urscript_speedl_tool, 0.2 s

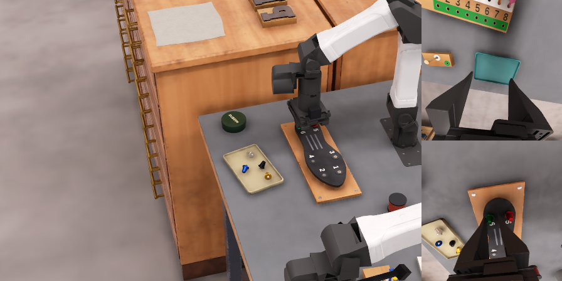R 172 1217 1455, 0 100 1, 96 0 27, 25. L 207 1160 780, -1 100 4, 20 4 -98, 75. Camera 2048, -4 66 75, 100 6 0

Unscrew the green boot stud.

speedl(in_tool([-0.002, -0.008, -0.004, -0.03, 0.00, 2.07]), a=5) # right
rq_move(172) # right
speedl(in_tool([0.000, 0.000, 0.000, 0.00, 0.00, 0.00]), a=5) # left
rq_move(0) # left
